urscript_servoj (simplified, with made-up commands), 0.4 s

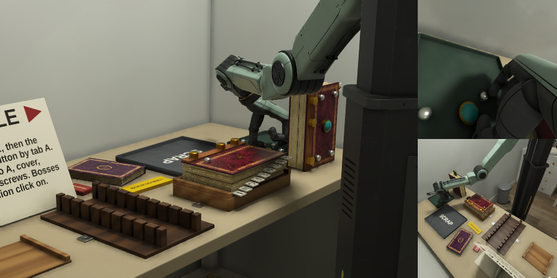R joints -13 39 49 -38 -94 97, 720 13 8, 0 -2 -100, 9 -100 2, 24, tips 22 26 129, 22 86 131, 8 52 90, -13 48 80. Torso joints 659. Base. Camera -1107 548 535, 95 -18 -26, -19 -98 1
servoj([-0.2238, 0.6873, 0.8503, -0.6621, -1.6332, 1.6951])
rq_move(202)
set_thumb([0.022, 0.026, 0.129])
set_index([0.022, 0.086, 0.131])
set_middle([0.008, 0.052, 0.090])
set_ring([-0.013, 0.048, 0.080])
set_torso([0.659])
set_base([0.000, 0.000, 0.0000])

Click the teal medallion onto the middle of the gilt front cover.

servoj([-0.2099, 0.7525, 0.7423, -0.6639, -1.5872, 1.7078])
rq_move(203)
set_middle([0.008, 0.052, 0.089])
